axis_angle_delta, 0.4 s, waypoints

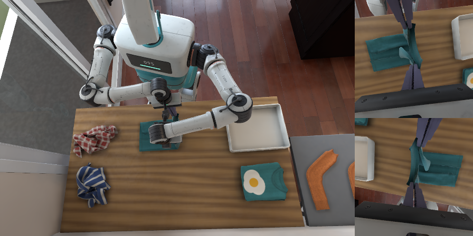R 285 139 972, 4 16 -99, 31 -94 -14, 4. L 421 181 973, -12 11 -99, -29 95 14, 2. Base. Camera 567 308 1899, -27 -15 -95, -28 96 -7

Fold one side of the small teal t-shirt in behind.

right position: -0.4 0.7 0.1; rotation: 0.33 0.00 0.94 1.3; gripper: 0.0
left position: -0.5 1.0 0.0; rotation: -0.11 0.39 0.92 1.2; gripper: 0.1
base: 0.0 0.0 -0.8
